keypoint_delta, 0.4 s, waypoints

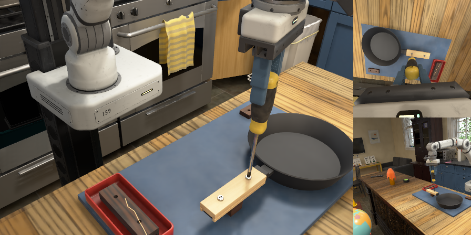R 127 262 438, 0 100 -2, -57 -2 -82, 31. Camera 508, 0 58 81, 100 0 0

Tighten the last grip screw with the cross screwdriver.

R498502499513499459487501545
